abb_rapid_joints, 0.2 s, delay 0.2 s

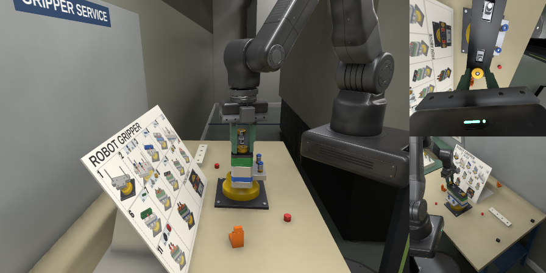R joints -87 38 103 0 40 -65, 149 413 962, 0 0 -100, -48 -88 0, 32. Torso joints 543. Base. Camera -294 848 1201, 77 -55 -32, -59 -81 -3
MoveAbsJ [-86.6,37.7,102.5,0.1,39.6,-64.6], vmax, fine, tool0;
g_MoveTo 31.7;
Set_torso [543.0];
Set_base [0.0,0.0,0.0];

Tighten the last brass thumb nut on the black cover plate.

MoveAbsJ [-86.5,37.7,102.4,0.2,39.8,-113.8], vmax, fine, tool0;
